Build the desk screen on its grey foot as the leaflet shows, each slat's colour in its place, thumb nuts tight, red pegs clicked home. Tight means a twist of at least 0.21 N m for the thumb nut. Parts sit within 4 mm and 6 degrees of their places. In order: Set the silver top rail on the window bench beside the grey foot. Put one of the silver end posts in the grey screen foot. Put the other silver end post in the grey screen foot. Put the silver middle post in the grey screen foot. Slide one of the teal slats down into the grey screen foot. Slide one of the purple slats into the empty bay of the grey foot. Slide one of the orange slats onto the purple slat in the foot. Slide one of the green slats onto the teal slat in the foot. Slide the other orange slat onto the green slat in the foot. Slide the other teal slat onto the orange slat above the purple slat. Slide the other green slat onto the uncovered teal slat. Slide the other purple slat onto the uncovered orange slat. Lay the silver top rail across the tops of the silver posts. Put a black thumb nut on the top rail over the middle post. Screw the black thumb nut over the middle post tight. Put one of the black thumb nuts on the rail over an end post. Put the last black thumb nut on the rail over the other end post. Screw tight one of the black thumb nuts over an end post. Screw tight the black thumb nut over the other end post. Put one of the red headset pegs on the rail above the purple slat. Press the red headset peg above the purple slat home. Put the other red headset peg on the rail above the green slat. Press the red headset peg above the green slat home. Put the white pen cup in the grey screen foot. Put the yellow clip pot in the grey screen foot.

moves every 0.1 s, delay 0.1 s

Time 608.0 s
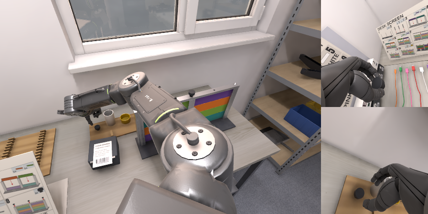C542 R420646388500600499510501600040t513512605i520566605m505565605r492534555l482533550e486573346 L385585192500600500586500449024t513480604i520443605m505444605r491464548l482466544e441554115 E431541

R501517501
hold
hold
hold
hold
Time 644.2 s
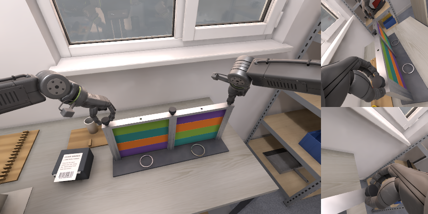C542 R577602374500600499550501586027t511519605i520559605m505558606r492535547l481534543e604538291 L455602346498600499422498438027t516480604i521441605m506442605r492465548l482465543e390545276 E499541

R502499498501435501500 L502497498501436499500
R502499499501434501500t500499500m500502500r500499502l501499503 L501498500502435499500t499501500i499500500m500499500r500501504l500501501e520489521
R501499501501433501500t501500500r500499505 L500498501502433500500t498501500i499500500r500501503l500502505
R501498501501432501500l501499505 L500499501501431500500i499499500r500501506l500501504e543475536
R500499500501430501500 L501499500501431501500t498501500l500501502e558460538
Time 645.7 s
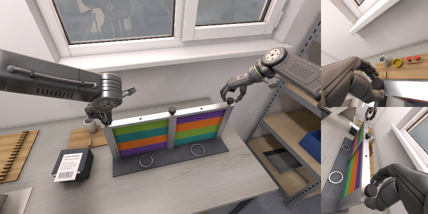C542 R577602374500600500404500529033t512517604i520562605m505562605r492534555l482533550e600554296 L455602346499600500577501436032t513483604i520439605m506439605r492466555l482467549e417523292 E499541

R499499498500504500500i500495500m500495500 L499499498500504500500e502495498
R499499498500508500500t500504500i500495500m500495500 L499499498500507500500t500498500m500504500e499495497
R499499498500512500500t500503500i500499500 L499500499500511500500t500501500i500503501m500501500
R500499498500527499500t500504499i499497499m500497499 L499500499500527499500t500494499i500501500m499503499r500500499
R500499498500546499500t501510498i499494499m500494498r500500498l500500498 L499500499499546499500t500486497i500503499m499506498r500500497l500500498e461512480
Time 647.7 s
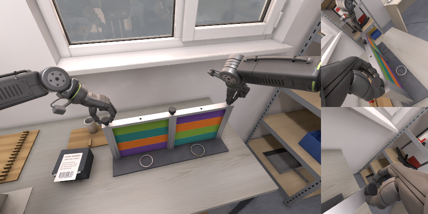C542 R577602374500600500577500563022t511521604i520556605m505556605r491534548l482534544e596536296 L455602346500600500405500470022t515478605i520444605m505443605r492465548l482466543e391548280 E499541

R499499499500495500500t502507499i499496499m500497499 L499499501500495500500t497492498i500503499m500504499r500500499
R499499500500487500500t500499500i499500500m500500499r500499500 L499499501500487500500t501500500i500499500m500499500r501501501l500501500
R499499500500472500500i500501500m500501500r500499500 L499499501500472500500t500501500
R499499500500456500500t500498500i500501500m500501500 L499500501500456500500t500501500i499498500m500498500
R500499499500444500500t500498500i500502500m500502500 L500500499500445500500t499502500i500498500m500498500
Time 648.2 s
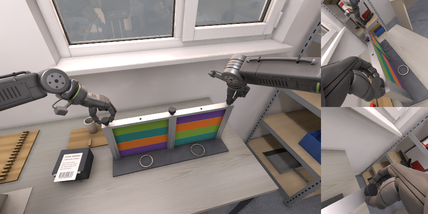C542 R577602374500600500569500573025t512520604i520558606m505557605r491534548l482534543e599537294 L455602346500600500409500458025t516480605i520442605m505442605r492466548l482466543e390547278 E499541

R501499498501439500500t500497500i500503500m500503500 L501499498500440500500t500503500i500497500m500496500
R502499497501437501500t499497500i500503500m500503500 L502498498501437499500
R502499498501436501500t500499500m500502500 L502498500502436500500
R502499500501435501500i500502500m500502500r500500503l500499502 L501498501502434500500t499501500r500500502l501501502
R501499501501433501500r500499503l500499505 L501498501502432500500t498501500r499500505l500501504e533485533
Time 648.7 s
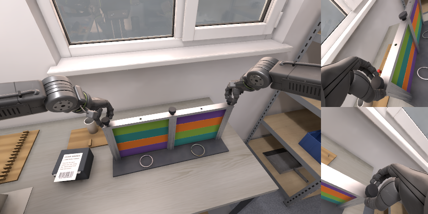C542 R576602374500600499490501600032t511517604i520561606m505561606r491534548l482534543e611542285 L455602346499600499470498405032t516483605i520439605m505438605r492466548l482466543e391541277 E499541

R501499501501432501500t501500500r500500506l500499504 L500499500501431500500e546469536
R500500499501431502500 L500499500501431500500t498500500r499501503l500499504e563454537
R499500499501435502500i500499500l500500501 L499498499501435501500r500500502l500499503e569451532
R498499498501454502500r500500502l500500501 L499497499501454502500r500500502
R497499498501475501500 L498497499500475502500
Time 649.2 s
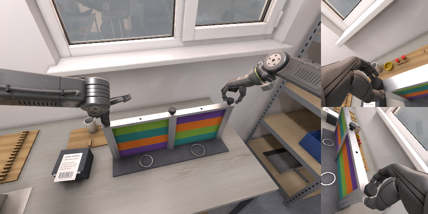C542 R577602374501600499413501549033t512517604i520562606m505562606r492534554l482533548e606553291 L455602346501600500562499421033t513483605i520438605m505438605r491466553l482466548e409528290 E499541

Rl501500501 Le513494504
Rr500500501l501500501 Lr500500501
hold
R500499498l500500501 Ll500501501
L500500499
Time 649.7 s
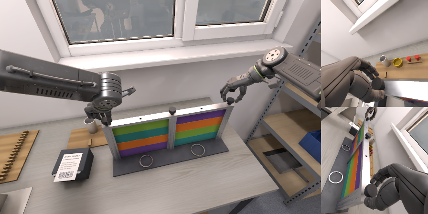C542 R577602374500600500404500529032t512517604i520561606m505562606r492534555l482533549e600555296 L455601346500600500577500437032t513483605i520438605m505438605r492466555l482466549e417523292 E499541

Ri500498500m501499500 Lt500498500i500501500m500501500
R499499498500502500500t500505500i500494500m501494500 L500500498500501500500t500494500i500505500m500505500l501500500
R499499498500504500500 L499499499500504500500e501497499
R499499498500507500500 L499499499500507500500i500505500m500505500e500496498
R500499498500510500500t500501500i500497499m500499499 L499499499500510500500t500496499i500500499m500500499
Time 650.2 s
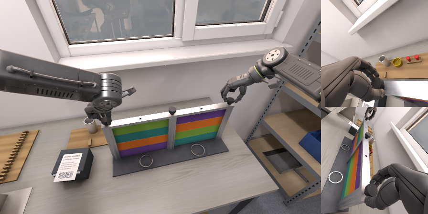C542 R577602374500600500405500531026t512520604i520558606m506558606r492534556l482533550e601555295 L455602346500600500576500436026t513480605i520442605m505442605r492466556l482467550e417523292 E499541

R500499499500524500500t501508498i499494498m499496498r500500499l500500499e518492486 L499500499500523500500t500488497i499502499m500503498r500500498l500500499
R500499499500542499500t502515496i499491497m499493497r500500497l501500498 L499500499500542499500t501482494i499505498m500505497l500500498
R500499498500558499500t502517495i498489497m499491497 L499500499500558499500t500481495i499506499m500506498r500500497e447526474
R499499498501564500500l501500498 L499499498500564499500t500481494i500507498m500507498l501500498e437544469
R498499498501565501500i498488497r500500498l500500498 L497499499501565500500t499483495r500500498l501500498
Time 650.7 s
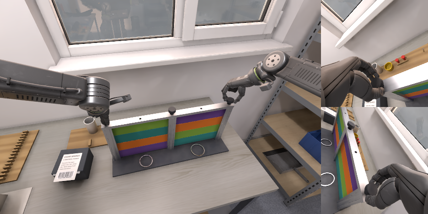C542 R577602374501600499425502567022t513522604i521557606m505557605r492534553l482533548e609550288 L455602346500600499544499410022t515478604i519444605m505443604r492466554l482467548e408524287 E499541

R498499498501563501500r500500498e499473495 L497499500501564500500i499507498m500508498r500500498e458537471
R499499499501563501500m500493498r500500498l500500498 L498500500501565500500t498483495r500500498l500500498
R499499499501564500500 L498500500500565499500r500500498l500500498
R499499499501565499500t504515496r500500498l501501498 L498499501501565499500e489527495
R499499500501567499500 L498499501501566498500t497483495r500500498l500500498
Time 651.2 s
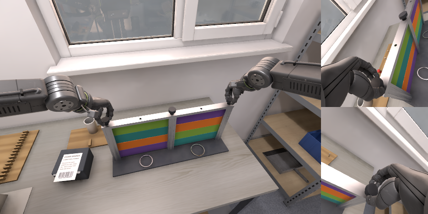C542 R577602374499600498508502600022t511522604i521557605m505556605r492533551l482533546e610540286 L455602346498600498454497411022t515478604i520444604m505443605r492466551l482467545e391538277 E499541

R499499500501565499500e457491531 L498499501501564498500
R499499500501547499500r500501498l500500498 L499499501501547497500
R499498499500526498500 L500499501501527497500t496483495r500499499l500499499
L500499501
R500499499
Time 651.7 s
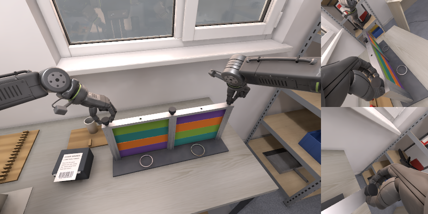C542 R577602374499600500575500566022t511521604i521556605m505556605r492534548l482534543e597536295 L455602346500600500405500468022t516478605i520443605m505443605r492466549l482467543e391548280 E499541

Rt505515496i498491497m500494497r500501499l500501500
R499499499500500500500t505514496 Lt495483494r500499499l500499500
Rm500495498
Rt504515496i498490497m500494498r499501499
R500499500500496500500t502508498i499495499m500497499 L500499501500495500500t497491498i500504499m500503499
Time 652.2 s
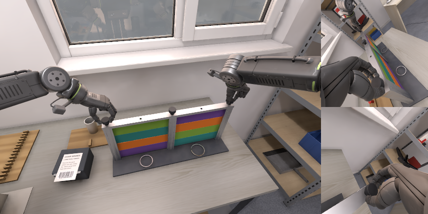C542 R577602374500600500577500564022t512522604i520557605m505556605r492535547l482535543e596536296 L455602346500600500404500471022t515478604i520444605m505443605r492465548l482465543e391548280 E499541

R500499500500488500500t500499500i500499500m500499500r500499500 L499499501500487500500t500500501i500499500m500500501r500501501l500501500
R500499500500474500500i500501500m500501500r501499500 L499499501500473501500t500501500m500499500
R499499499500458500500t500499500i500502500m500502500e530509480 L499500501500458501500t500501500i499498500m500498500
R500499499500446500500t500499500i500502500m500503500 L500500499500446500500t500502499i500498500m500498499
R501499498500439501500t500498500i500503500m500503500 L501499498501440499500t500502500i500498500m500497500
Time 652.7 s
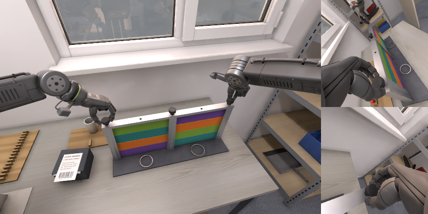C542 R577602374500600499559500581026t512519604i520558606m504558605r492535547l482535543e602537292 L455602346499600499415499448026t516480605i520441605m505442605r492466548l482466543e390546277 E499541

R501499498501437501500t499497500i500503500 L502498497501438499500t500502500i500498500
R501499498501436501500t500498500i500503500r500500501l500499501 L502498499501436499500
R501499500501435501500r499500503l500498502 L501498501502434500500t499502500i499500500m500499500r500500502l501501503e522488524
R502499501501434501500m501501500r499501504l500498505 L500498502502432500500t498501500i500500501r500500505
R501499501501432501500r499499505l500500503 L501499501501431501500l501501505e544476537
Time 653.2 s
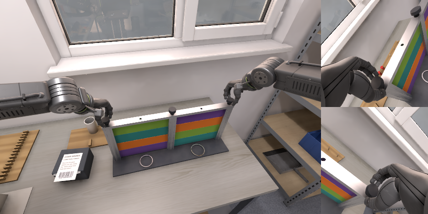C542 R576602374501600498474502596032t512517604i520562606m504561605r492535548l482534544e612544285 L455602346500600498487498401031t516482605i520439605m505439605r492466549l482466544e392540279 E499541

R500499499501431502500r500499503l500500502 L501500499501431501500t498500500r500501503e559463538
R499499499501434502500r500500502l500500501e458520538 L500499499500434501500r500500502l500500503e568454533
R498499498501452502500r500500502l500500501 L499497499501452502500
Rl500500501 Lr500500502e533480512
R498498497501490500500r500500502l501500501 L498498498500490501500l500500501
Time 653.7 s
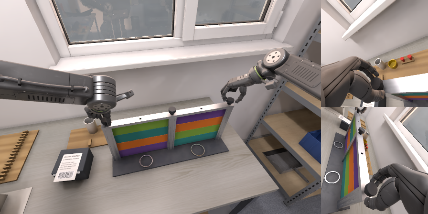C542 R577602374500600499407500537032t512517604i520562606m505561605r492534553l482533547e602554294 L455602346501600500571500430032t513483605i520439606m505439605r492466554l482467549e413526291 E499541

Rl501500501 L498499497
Rr500500501l501500501
Rl500500501
R499500499500502500500t501505500i499494500m500495500l500500501 L500500500500502500500t499494500i500506500m500504501
R499500499500504500500 L500500499500504500500e501497499
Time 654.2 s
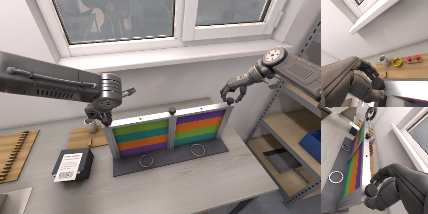C542 R577602374500600500404500529032t512517604i520562606m505561605r492534555l482533549e600554296 L455602346500600500577500437032t513483605i520439606m505439605r492467555l482467550e416524293 E499541

R499499498500507500500i500494500m500495500 L499499499500507500500m500505500e502493497
R499499498500510500500t500499500i500498499m500499500 L499499498500509500500t500496499i500502499m500501499
R500499498500522500500t501506499i500495499m500497499 L499499499500521500500t501491497i499504498m500503498r499499499l500500499
R500499498500539499500t501513497i499493498m500494498r500500497l500500498e527487477 L499500499500540500500t501485496i499507498m500505498r500500497l500500498e467509483
R500498498500555499500t502518495i498490498m499492497l501500498 L499500499500556500500t500483495i499508498m500506498l501500498e447527475
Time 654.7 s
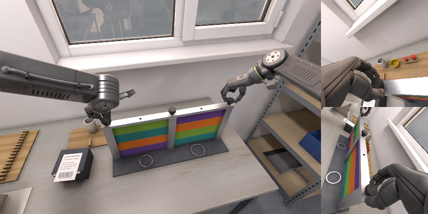C542 R576602374500600500409500540025t512520604i520557605m505557605r492534555l482533550e604554293 L455602346500600500569500428024t514480605i520444605m505442605r492466555l482467550e415522291 E499541

R499498498501563500500i498490497 L499499498500564499500t500482495m500506498l501500498e437545469
R498498498501565501500i498488497m499491497r500500498l501501498 L498499499500566499500t499482495i499509498m500507498r500500498l501500498
R498499498501564501500m500491497r500500498l500500498e500473494 L497499499500566500500r500500498
R499499499501564501500t502516495r500500498 L497500499501566500500r500500498l500500498
R499499499501563500500t503516495r500500498l500500498 L498500500501565499500r500500498l500500498e482519485
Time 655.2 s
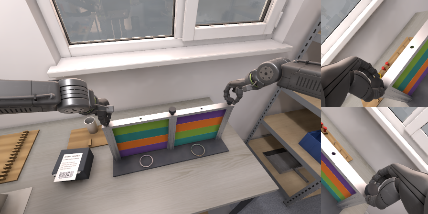C542 R577602374501600499470502595022t512522604i520557606m505556605r492534552l482534546e612543284 L456602346499600498490498400022t514479604i520445605m505443605r492466552l483467547e395535280 E499541

R499498499501564500500 L497499501501564498500e488528495
R499498500501564499500r500500498l500501498 L497499501501564498500t498483495i499508497r499500498l500499498
R499498500501561499500 L498499501501562498500t497484496m500506498
R499498500501544499500 L499499501501545498500
R499498499500524499500t503518495m500493497r500501499l500501499 L499499501501525498500t496485496r500499499l500499499
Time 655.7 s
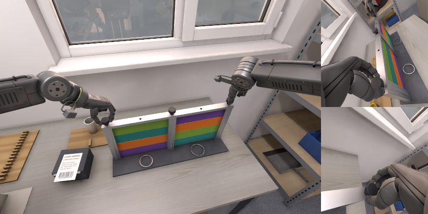C542 R577602374499600500556501583022t512521604i520556606m505555605r492534549l482534544e602537292 L455602346498600499415498447022t515478604i521444605m505443605r492467549l482466544e390545278 E499541

R499498499500509499500
hold
Rt504511497i499493498m500496498r500501499
Lt495485495i498508498r500499499
R499499500500496500500t502506499i499496499m500498499 L499499501500495500500t497492498i499504499m500503499r500499500
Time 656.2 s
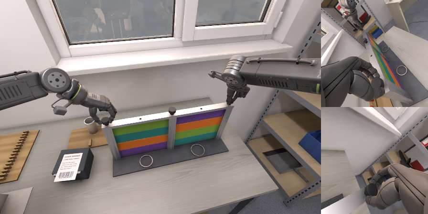C542 R577602374500600500573500569023t511521604i520556606m505556605r492535548l482535543e598537295 L455602346500600500406500467022t515478605i521445605m505443605r492466548l482465543e391548280 E499541

R499499500500488500500t499500500i500499500m500499500r500499501 L499499501500487500500t501500500i501500500m500501500r500501500
R499499500500474500500t500499500i500501500m500501500 L499499501500474500500t500501500i500499500m500499500r500501500
R499499499500459500500t500499500i500502500 L499500501500459500500t500501500i500498500m500498500e496481490
R500499498500447500500t500499500i500503500m500502500 L500500499500447500500t499502500i499498500m500497500e498478491
R501499497500442500500t500498500i500503500m500503500 L501499498501441500500t500502500i500498500m500497500e501483496
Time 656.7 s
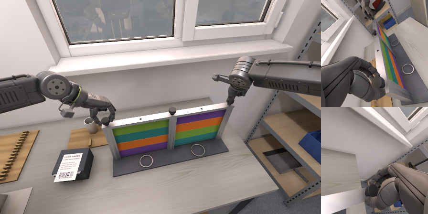C542 R577602374500600500547500588026t512519604i520558606m505558605r492534548l482535543e603538291 L455603346499600499421499439026t515481605i521442605m505442605r492466548l482465543e390545277 E499541

R502499498500440500500t499497500i500503500m500504500 L502498498501439500500t500503500i500498500
R501499499501438501500t500498500m500503500 L501498500502437499500
R501499500501437501500i500502500m500501500r500500501l500500501 L500498501502435499500t499502500m500499500r500500503l500501501
R501499500501436501500t501500500r500500503l500500502 L500498501502433500500t499501500i499499500r500501503l500501503e532486532
R501499500501435501500r500499503l500498504 L501498500501432500500t498500500r500500505e546473537
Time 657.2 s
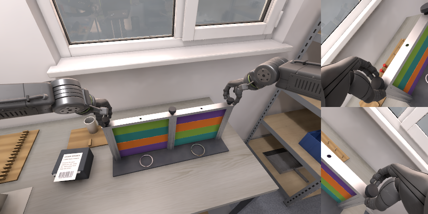C542 R577602374501600499462502593032t511517604i520562606m505562605r492534549l482535543e612544284 L455602346500600499498499400032t515484605i521439605m505439605r492466549l482466543e393539279 E499541

R500499499501433501500r500498503l501497504 L501499500501432501500r500500504l500501505e561458538
R499500499501436502500r500499503l501498504 L500499499500435501500e569453532
R498499498501453502500r500500502l501500503 L499498499501453502500r500500502
Lr500500502
Rr500500501l500500501 L498498498500491501500l500500501e514493505
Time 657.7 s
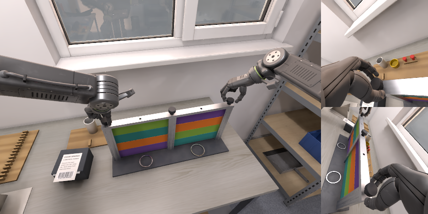C542 R577602374499600500406499534033t512517604i521562606m505561605r492533553l482533549e602554294 L455602346500600500574500433032t513484605i520439605m505439605r492467554l482467549e413525291 E499541

Rr500500501l500500501
Rr500500501 L499499498
hold
R500500500500501500500t501505500i499493500m500495500r500501501 L500500500500501500500t500494500i500505500m500505500
R499500499500503500500 L500500499500503500500e503498500
